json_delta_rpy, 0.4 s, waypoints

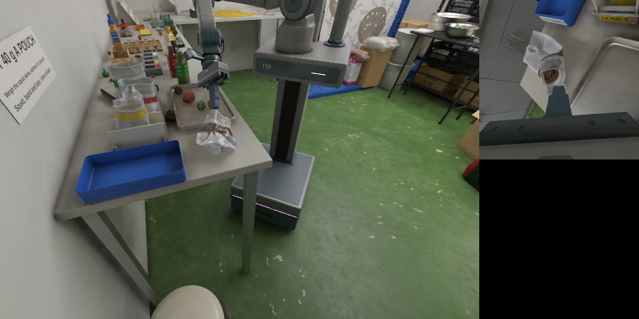R 462 -144 900, 61 37 -70, -12 -83 -55, 0. Base. Camera 1029 191 1236, -69 -30 -66, -40 92 0

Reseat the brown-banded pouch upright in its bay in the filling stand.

{"arm": {"position": {"x": 4.8, "y": -0.3, "z": -0.9}, "rotation": {"roll": 9.4, "pitch": 7.3, "yaw": -9.5}}, "base": {"forward": 0.2, "left": 0.0, "turn_left": 0.0}}
